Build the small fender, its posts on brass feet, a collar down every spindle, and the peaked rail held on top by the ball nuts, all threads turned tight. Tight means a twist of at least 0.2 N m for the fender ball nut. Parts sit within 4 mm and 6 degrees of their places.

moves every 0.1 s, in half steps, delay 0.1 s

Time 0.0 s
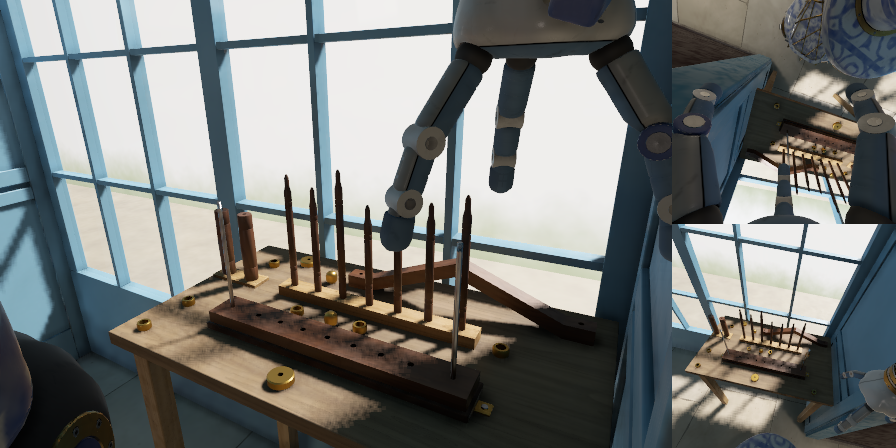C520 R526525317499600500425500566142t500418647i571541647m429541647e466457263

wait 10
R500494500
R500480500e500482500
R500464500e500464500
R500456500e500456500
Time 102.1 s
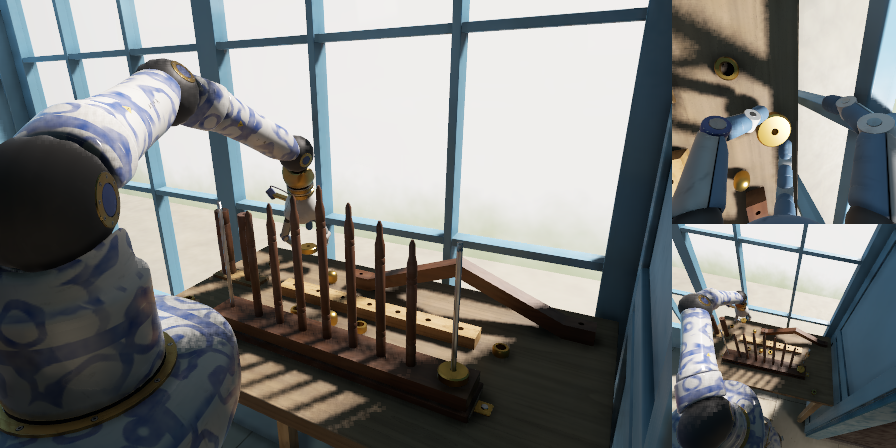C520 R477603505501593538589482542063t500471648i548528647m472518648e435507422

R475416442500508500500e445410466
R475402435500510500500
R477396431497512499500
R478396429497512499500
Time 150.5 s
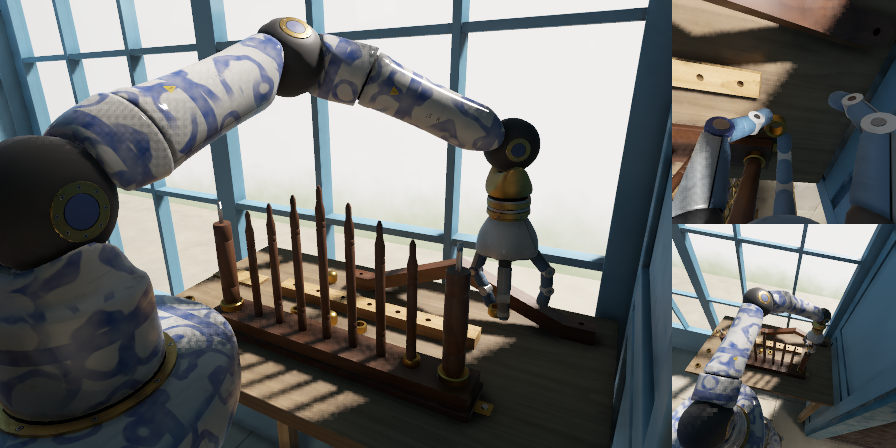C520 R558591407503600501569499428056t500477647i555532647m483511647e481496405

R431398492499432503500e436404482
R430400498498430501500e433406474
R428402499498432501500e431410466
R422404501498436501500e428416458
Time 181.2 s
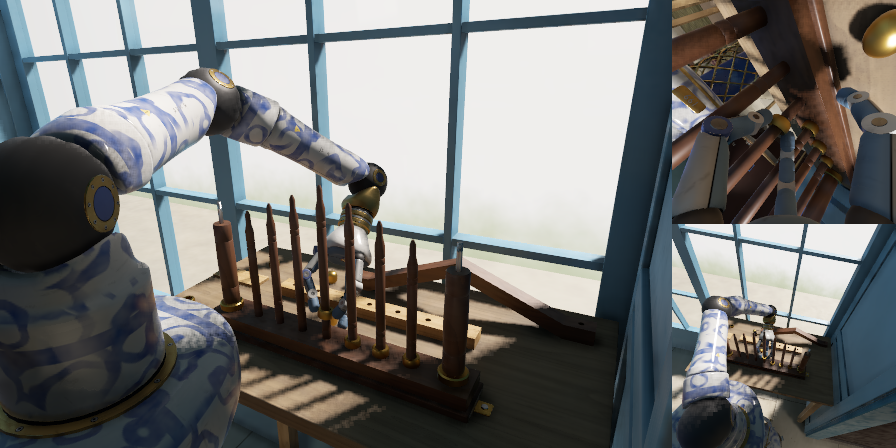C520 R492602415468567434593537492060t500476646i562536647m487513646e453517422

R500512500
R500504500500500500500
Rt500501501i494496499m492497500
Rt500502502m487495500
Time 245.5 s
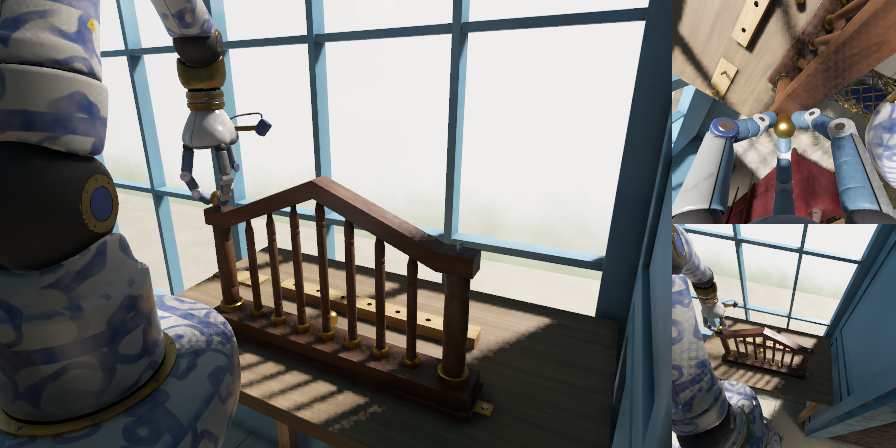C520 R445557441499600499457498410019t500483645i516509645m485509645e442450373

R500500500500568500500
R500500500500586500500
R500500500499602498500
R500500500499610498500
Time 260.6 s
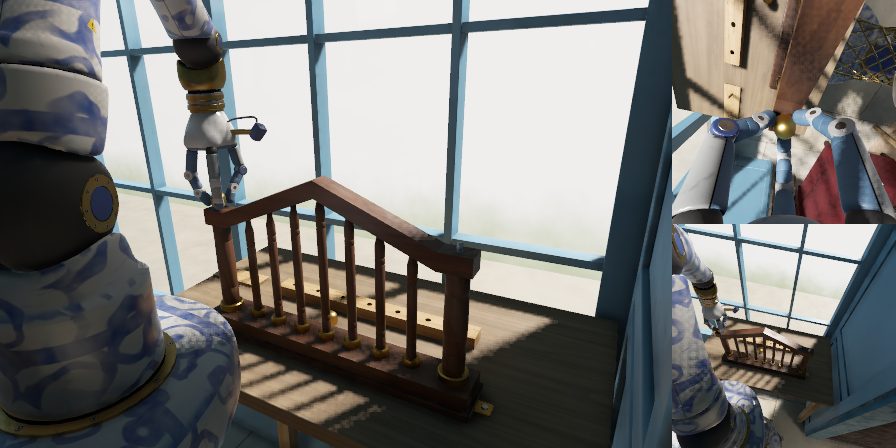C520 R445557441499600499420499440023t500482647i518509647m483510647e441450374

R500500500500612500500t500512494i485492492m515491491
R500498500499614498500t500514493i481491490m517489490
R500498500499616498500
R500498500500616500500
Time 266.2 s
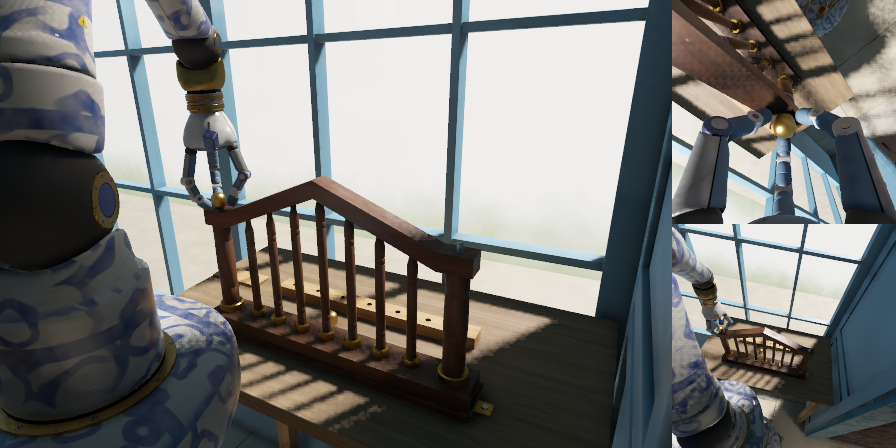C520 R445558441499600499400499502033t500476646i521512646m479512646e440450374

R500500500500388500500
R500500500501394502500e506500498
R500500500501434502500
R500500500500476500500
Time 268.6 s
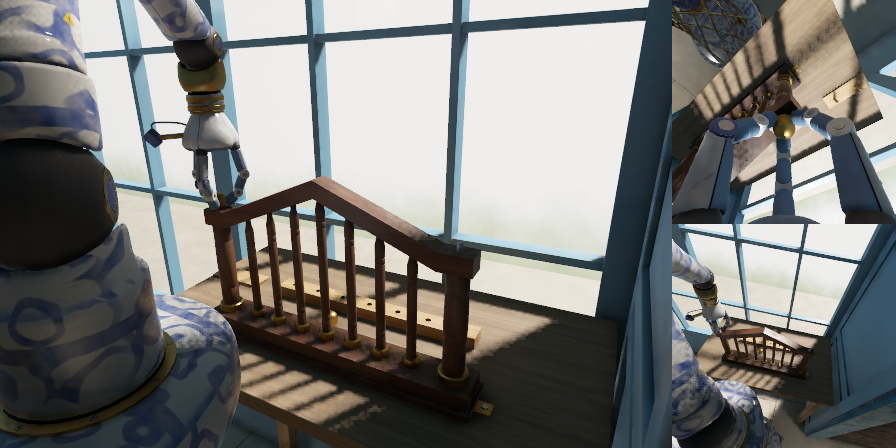C520 R445558441499600499538502592019t500483645i516508646m485508645e431451375

R498496501499616498500e475504502
R500496500500616500500
R500498500502616499500
R501498502499616498500
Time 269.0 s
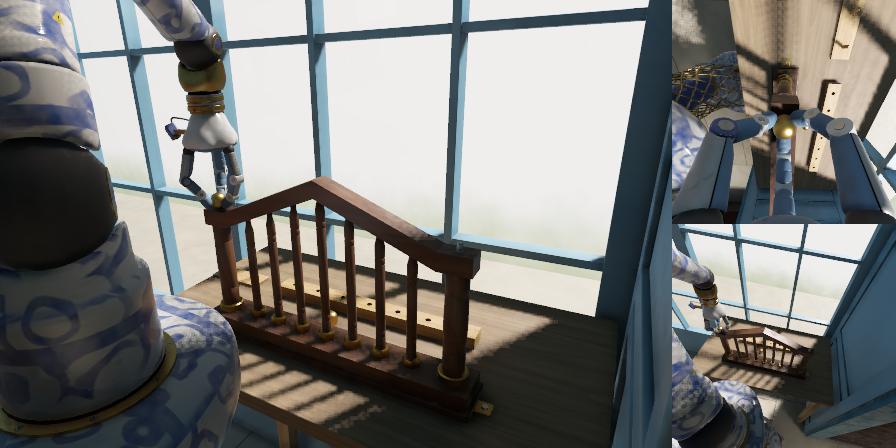C520 R445558441498600499595502530019t500483645i516508646m484508645e426452376

R501496502499616498500
R500498500499616498500e469508503
R500498500502614499500
R500496500500614500500
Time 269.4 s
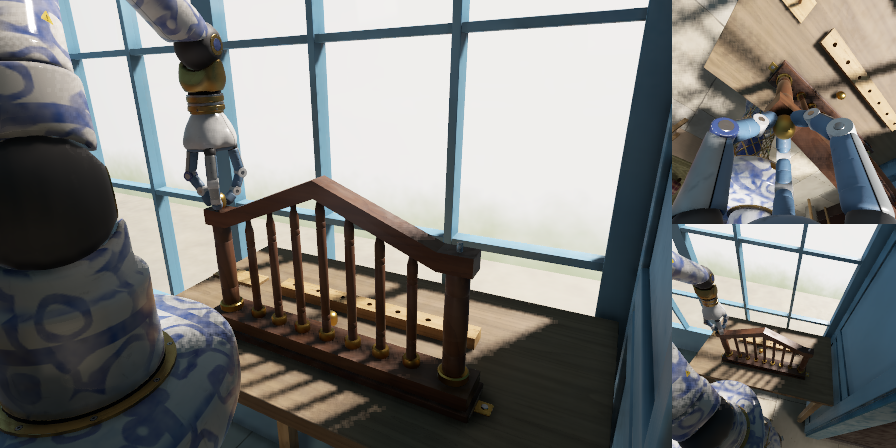C520 R445558441499600499585500447019t500483645i516508646m484508645e420453377

R500496500499616498500
R500498500499616498500
R499496498499616498500e458518508
R499496498499608498500
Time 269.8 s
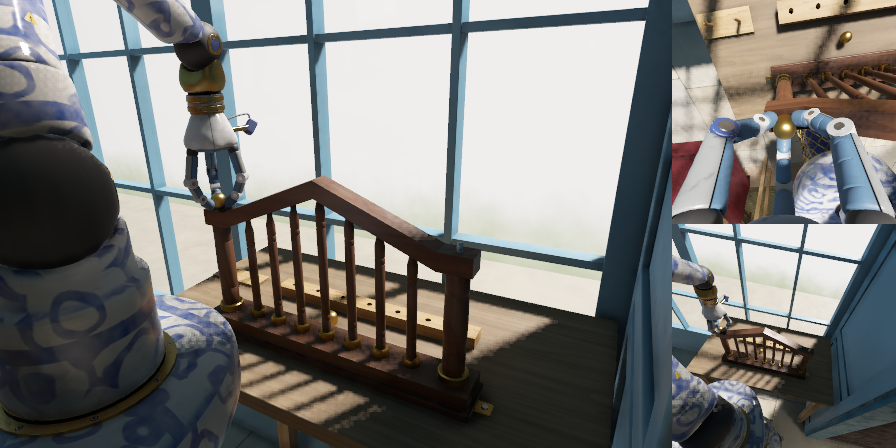C520 R445558441499600499514499401019t500483645i516508646m484509645e413457378

R499496498500566500500
R499496498500524500500
hold
Rt500510495i484494492m513492492
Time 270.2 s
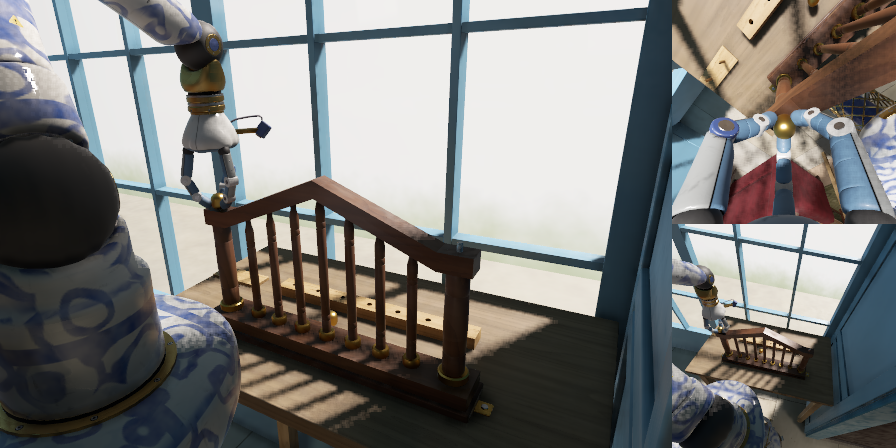C520 R445558441499600499473499404019t500483645i516508646m485509645e410458379

Rt500506498i490497496m508495496
R499496498500496500500t500502499i497499499m503498499
R500498500500490500500t500500499i501500500m499500500
R500498500500476500500t500499500i501500500m499501500
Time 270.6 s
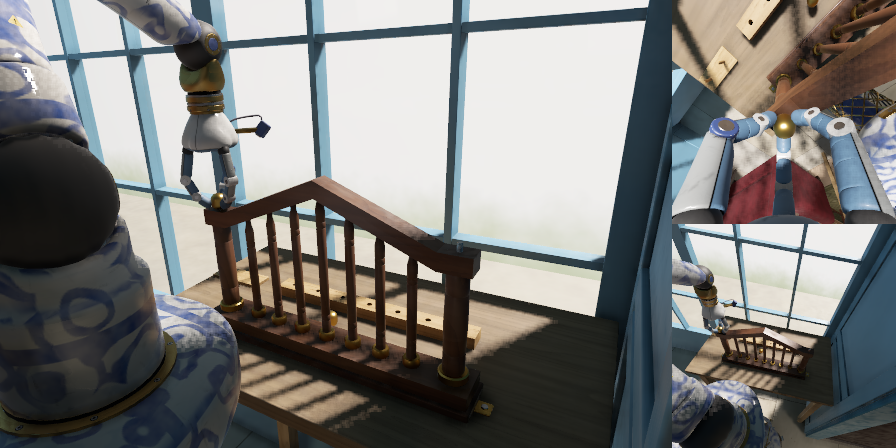C520 R445558441499600499475499403021t500482646i517508646m484509646e410458379

R500498500500460500500t500499500i501501500m499501500
R502498499501430502500t500498500i501501500m498501500
R502500499501404502500t500498499i502501499m498501499
R502500499500392500500t500498500
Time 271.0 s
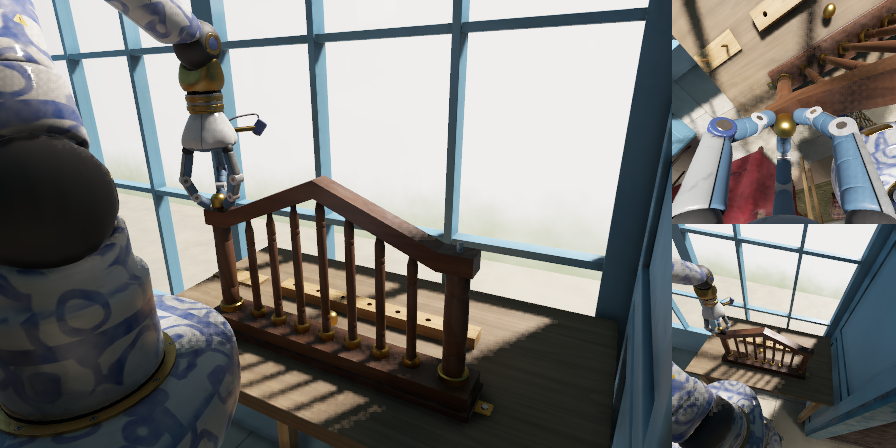C520 R445558441499600499516499401026t500480646i519510647m482510646e415455378

R500500500500390500500t500498501i501501500m498502501
R500498500501390502500t500498501i501502500
R500498500501388502500t500498501i501502501
R500500500500388500500m499501500
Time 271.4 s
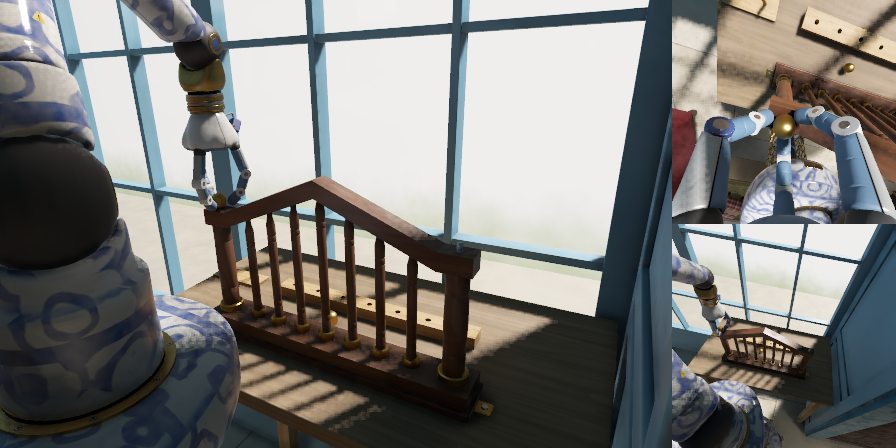C520 R445558441499600499583500445030t500477646i520511646m480512647e423453376

R500500500500390500500e518496498
R500500500501390502500t500499500
R500500500501390502500
R502500499500390500500
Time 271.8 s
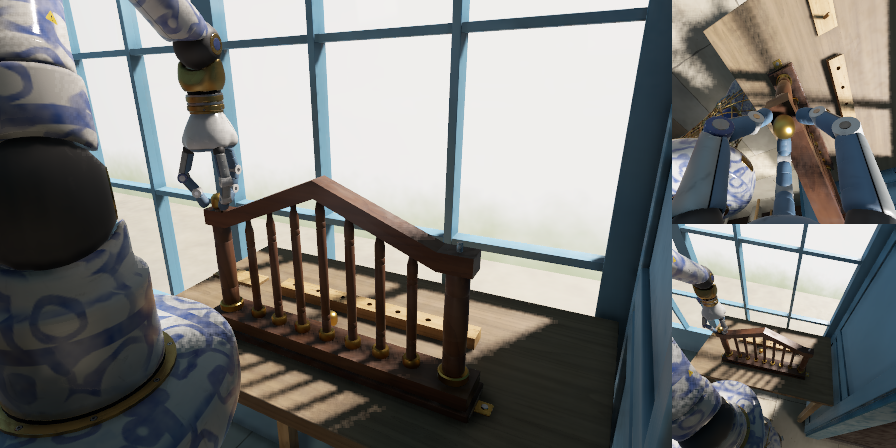C520 R445558441499600499597501525033t500476647i521512647m479512646e427452375

R502500499500390500500
R500498500500390500500
R500498500500388500500
R500500500498388501500
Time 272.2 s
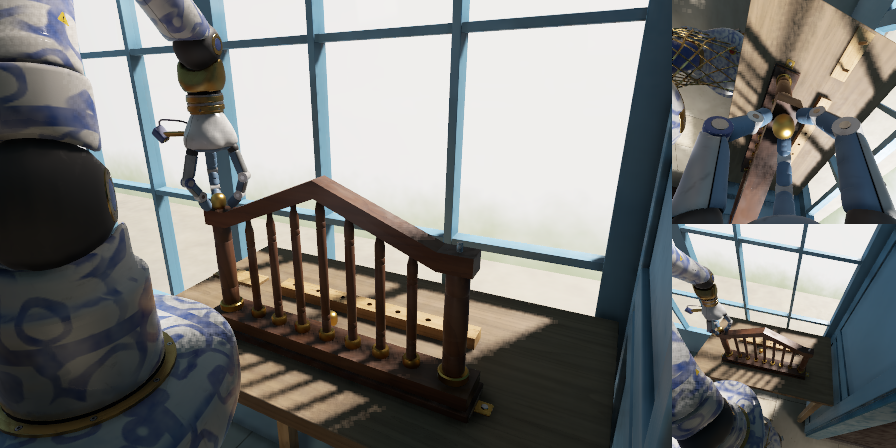C520 R445558441500600499547501588033t500476647i521512647m479512646e432451375

R500500500498390501500
R500500500501390502500
R500500500501390502500e509498499
R500500500500390500500
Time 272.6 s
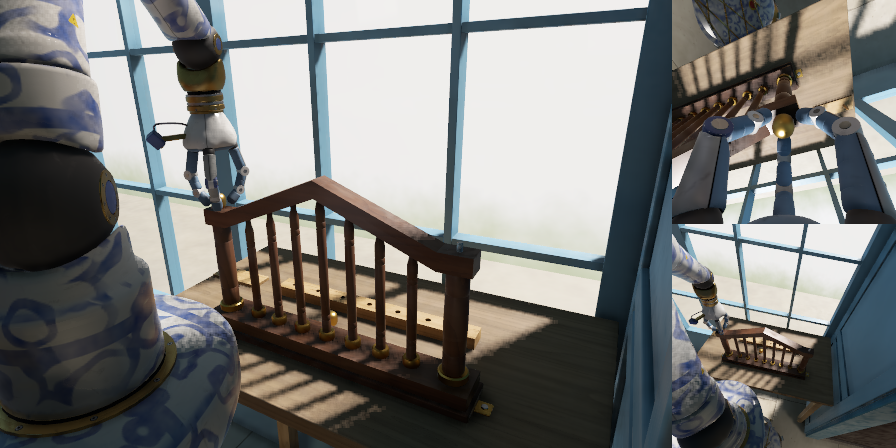C520 R445558441499600499466500594033t500476647i521512647m479512646e435450374

R500500500500388500500
R502498499500388500500
R500498500500390500500
R500500500500390500500
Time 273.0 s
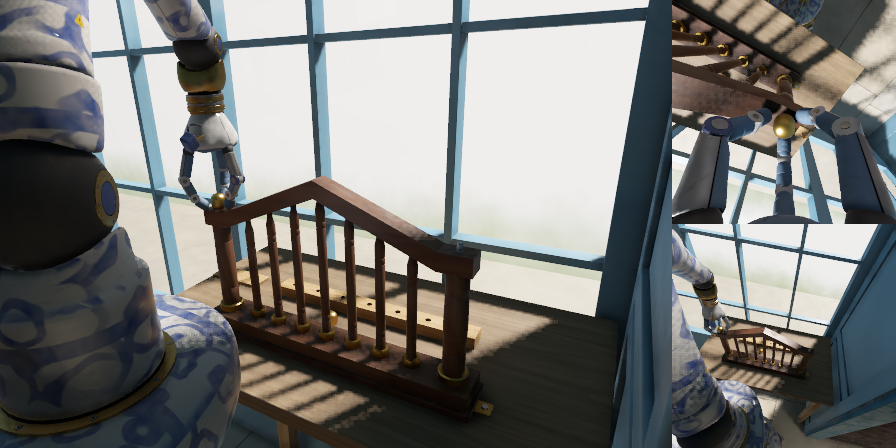C520 R445558441499600499408500538033t500476647i521512647m479512646e438450374

R500500500500388500500
R502500499501388502500
R500500500498398501500
R500500500500436500500
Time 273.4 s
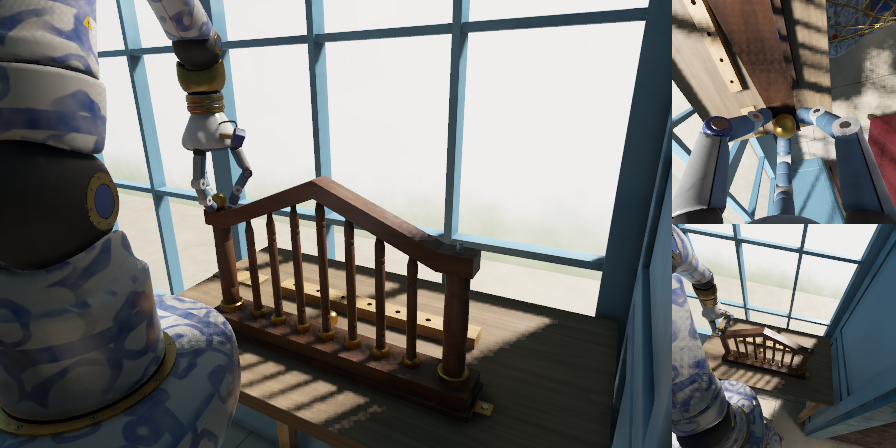C520 R445558441499600499409499458033t500476647i521512647m479512646e441450374

R500500500500476500500
hold
hold
hold
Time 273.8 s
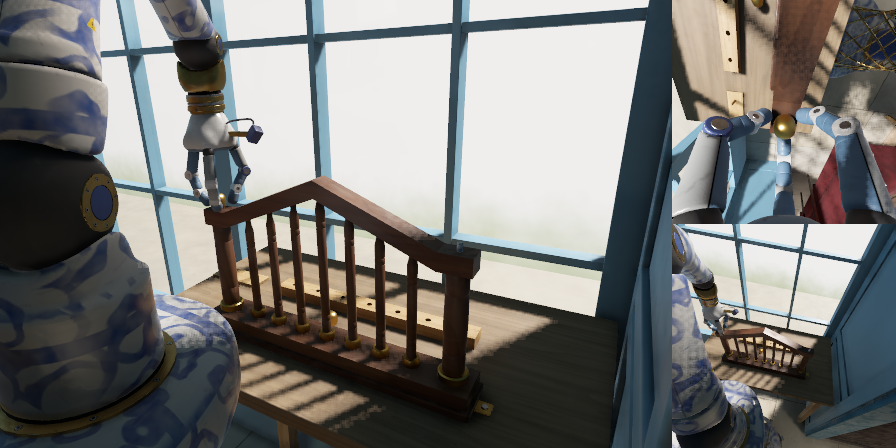C520 R445558441499600499419499441033t500476647i521512647m479512646e442450374

hold
R500498500500502500500t500506500i495497500m504497500
R500498500500506500500t500510500m509495500
R500500500500518500500t500505500i495497500m506497500
R500500500500532500500t500503500i495497500m504497500
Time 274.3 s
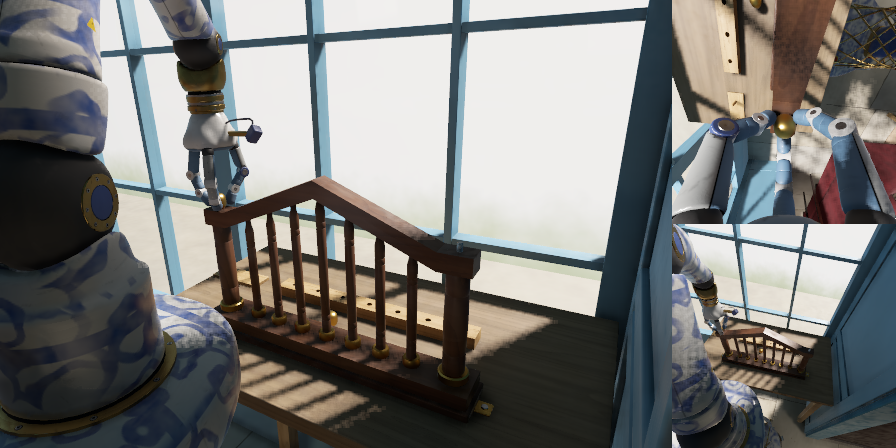C520 R445558441499600499416499447022t500482647i518510647m484510647e442450374

R500500500500564500500t500507497i492496496m507495496
R500500500500594500500t500518491i478488487m521487487e481500500
R500500500500606500500t500524486i471485479m528483479
R500498500499610498500t500525485i469484477m530482477
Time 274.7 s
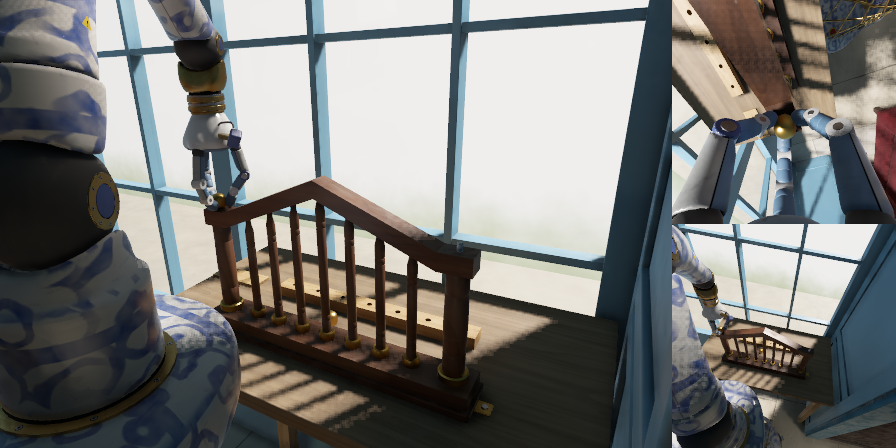C520 R445558441499600499400499505019t500484646i517508647m486509646e439450374

R500498500499610498500t500528482i465483472m532480473
R498498501500610500500t500529481i463482470m534479470
R498498501502610499500
R498496501502610499500m534479471
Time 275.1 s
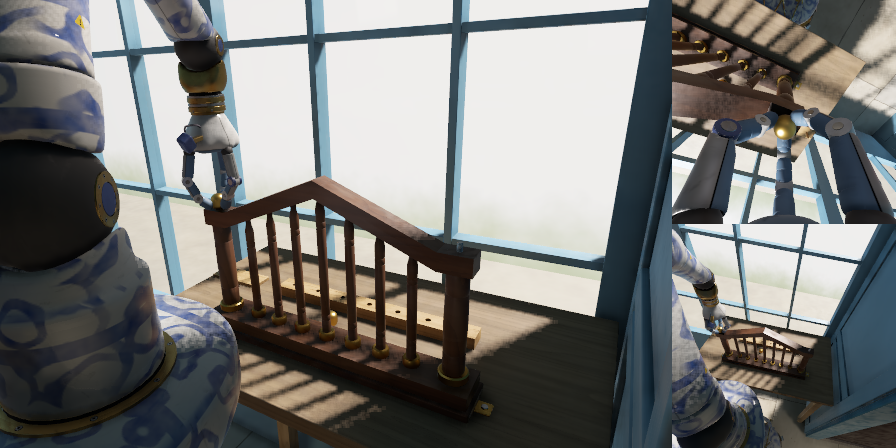C520 R445559441499600499436500577018t500484646i516508646m486509646e436450375

R498496501500610500500
R499496503500610500500
R499496503500610500500e478502502
R499496503500610500500
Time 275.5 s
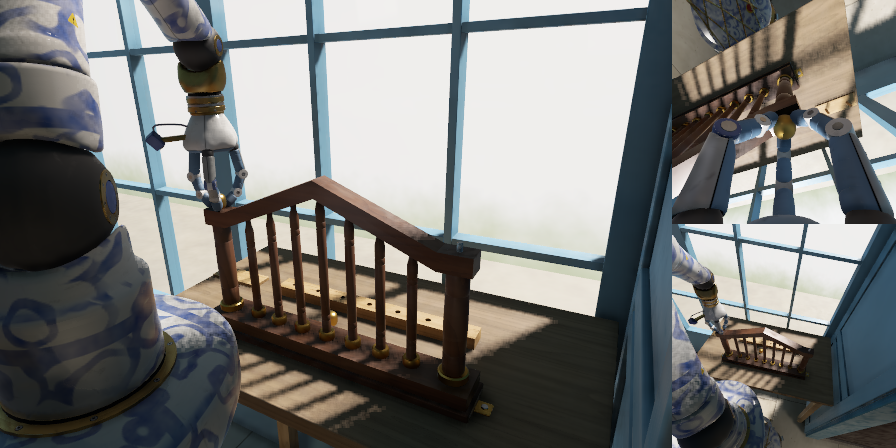C520 R445559441499600499513501599018t500484646i516508646m485508646e433451375

R499496503499610498500
R499496503499610498500
R501496502502610499500
R501496502502610499500
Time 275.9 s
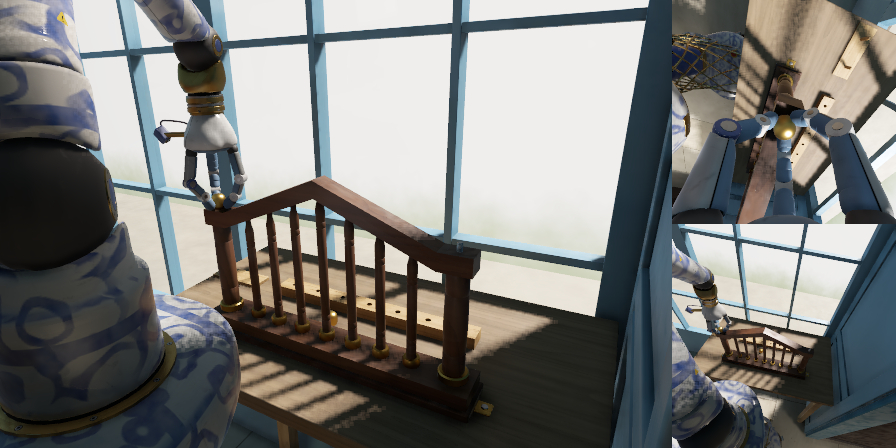C520 R445559441499600499582502558018t500484646i516508646m486509646e429451375

R501496502500610500500
R501496502499606498500e474506505
R501496502499582498500
R501496502500556500500
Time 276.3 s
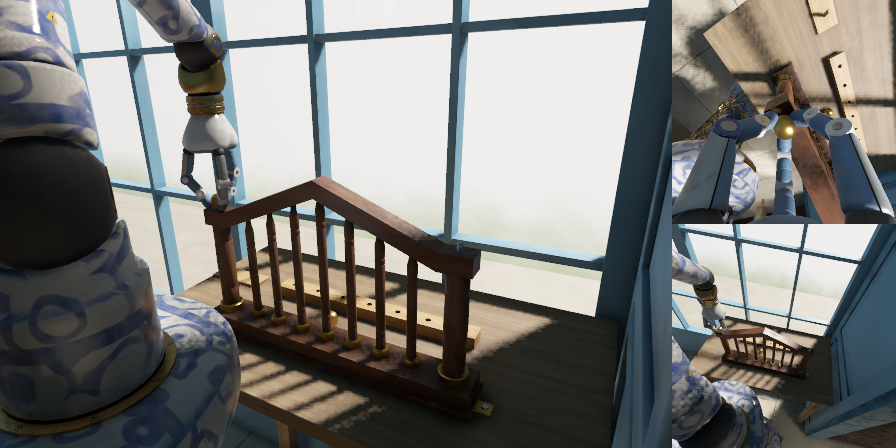C520 R445559441499600498599501488018t500484646i516508646m486509646e424452376

R503496501500542500500
R501496502500540500500i463484470
R501496502502540499500
R503496501502538499500m533477470
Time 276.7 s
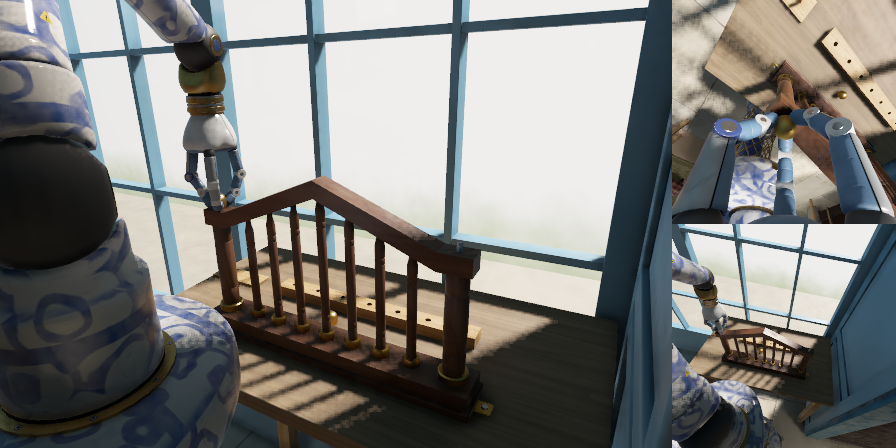C520 R445559441499600499591501458018t500484646i516507646m486510646e423453376

R503496501499528498500
R503496501500520500500
R503496501500516500500i461486470m532476471
R503496501500514500500
